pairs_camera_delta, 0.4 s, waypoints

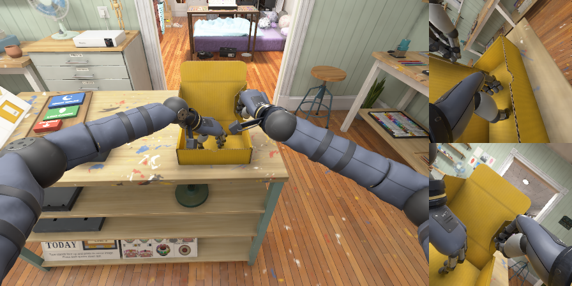R 85 -105 663, -17 17 97, -20 -97 13, 0, tips 13 40 124, 22 48 125, 4 50 125, -13 51 122, -27 53 109. L -13 9 721, -6 56 83, -95 23 -22, 48, tips 15 -16 125, 21 -78 125, 4 -79 125, -12 -79 122, -27 -81 109. Base. Head -1 42. Camera 505, 0 -75 -66

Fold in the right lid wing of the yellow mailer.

R: position x=-19 y=-20 z=+28 rotation rx=+2.3 ry=+6.6 rz=+6.9 thumb thumb_x=+1 thumb_y=+3 thumb_z=-1 index index_x=+0 index_y=+2 index_z=+0 middle middle_x=+0 middle_y=+0 middle_z=+0 ring ring_x=+0 ring_y=+0 ring_z=+0 little little_x=+0 little_y=+0 little_z=+0 | L: position x=-1 y=+17 z=+14 rotation rx=-1.2 ry=-0.9 rz=+1.1 grip=+16 thumb thumb_x=+4 thumb_y=+7 thumb_z=+0 index index_x=+2 index_y=-18 index_z=-1 middle middle_x=+0 middle_y=+1 middle_z=+0 ring ring_x=+0 ring_y=+0 ring_z=+0 little little_x=+0 little_y=+0 little_z=+0 | base forward=+0 left=+0 turn_left=+0.0
